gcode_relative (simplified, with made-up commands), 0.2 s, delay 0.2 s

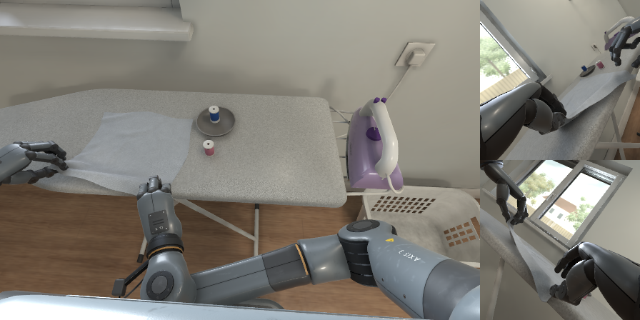R 357 210 912, 66 24 -71, 67 24 70, 24, tips 17 26 124, 25 68 125, 6 67 125, -13 40 67. L 400 448 941, 42 -25 -87, -74 46 -49, 1, tips 15 -48 121, 25 -58 124, 6 -72 123, -14 -61 121. Camera 121 5 1432, 56 3 -83, 6 -100 0

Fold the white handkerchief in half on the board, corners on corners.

T1 G91 G1 X-0.5 Y1.0 Z-10.8 A1.0 B-3.6 C0.5 S32.8
T1 M100 (thumb) -0.1 -1.7 0.1
T1 M100 (index) 0.2 1.9 0.0
T1 M100 (middle) 0.0 2.0 0.0
T2 G91 G1 X0.0 Y0.0 Z0.0 A0.0 B0.0 C0.0 S0.0
